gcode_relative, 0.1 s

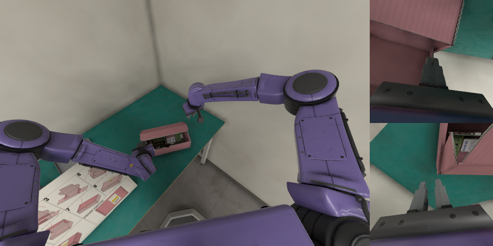R 609 -122 980, 31 6 -95, -32 95 -4, 20. L 513 144 916, 87 14 -48, -20 98 -8, 2. Base. Head -9 52. Camera 125 -12 1535, 61 -10 -78, -16 -99 0

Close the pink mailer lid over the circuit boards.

T1 G91 G1 X7.0 Y11.6 Z-3.9 A-1.4 B2.1 C6.2 S19.8
T2 G91 G1 X0.0 Y0.0 Z0.0 A0.0 B0.0 C0.0 S0.0
